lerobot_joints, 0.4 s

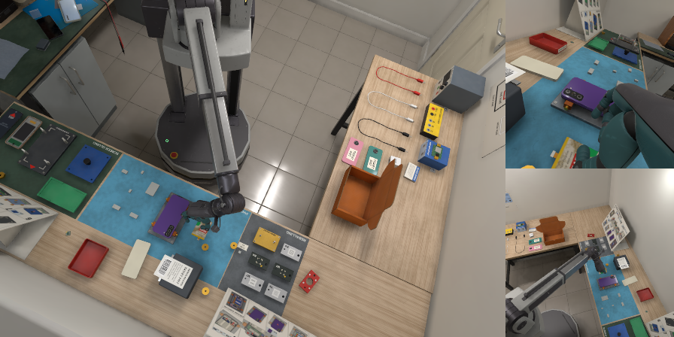R joints -14 75 239 -40 -86 141, 758 34 61, 33 -12 -94, -40 -92 -2, 25, tips 15 18 108, 16 78 111, 6 36 86, -9 31 77, -18 32 70. Torso joints 710. Base. Camera 1043 123 1272, -40 10 -91, 0 99 11
{"j1.pos": -13.7, "j2.pos": 75.2, "j3.pos": 239.1, "j4.pos": -39.5, "j5.pos": -86.4, "j6.pos": 141.1, "grip.pos": 26, "thumb_x.pos": 15.3, "thumb_y.pos": 17.5, "thumb_z.pos": 107.9, "index_x.pos": 15.7, "index_y.pos": 78.2, "index_z.pos": 110.9, "middle_x.pos": 6.0, "middle_y.pos": 36.2, "middle_z.pos": 85.8, "ring_x.pos": -8.6, "ring_y.pos": 31.4, "ring_z.pos": 77.2, "little_x.pos": -18.5, "little_y.pos": 31.9, "little_z.pos": 70.2, "t1.pos": 710.2, "forward.pos": 0.0, "left.pos": 0.0, "turn_left.pos": 0.0}

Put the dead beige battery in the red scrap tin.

{"j1.pos": -15.0, "j2.pos": 73.9, "j3.pos": 260.9, "j4.pos": -38.6, "j5.pos": -86.4, "j6.pos": 142.5, "grip.pos": 30, "thumb_x.pos": 15.3, "thumb_y.pos": 14.7, "thumb_z.pos": 106.6, "index_x.pos": 15.5, "index_y.pos": 80.6, "index_z.pos": 107.0, "middle_x.pos": 6.6, "middle_y.pos": 36.4, "middle_z.pos": 87.2, "ring_x.pos": -8.6, "ring_y.pos": 31.4, "ring_z.pos": 78.4, "little_x.pos": -17.5, "little_y.pos": 32.9, "little_z.pos": 70.4, "t1.pos": 710.2, "forward.pos": 0.1, "left.pos": -0.2, "turn_left.pos": 0.0}
